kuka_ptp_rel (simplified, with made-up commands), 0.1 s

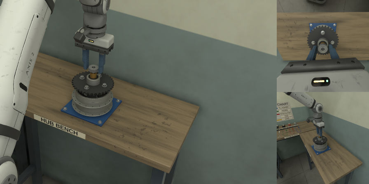R joints -25 43 84 0 53 7, 622 261 985, 0 0 -100, -31 95 0, 41. Torso joints 566. Camera -81 -366 1581, 69 43 -59, 59 -80 11

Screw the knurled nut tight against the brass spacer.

PTP_REL {A1 0.00, A2 -0.16, A3 0.20, A4 -0.01, A5 -0.18, A6 -11.67}
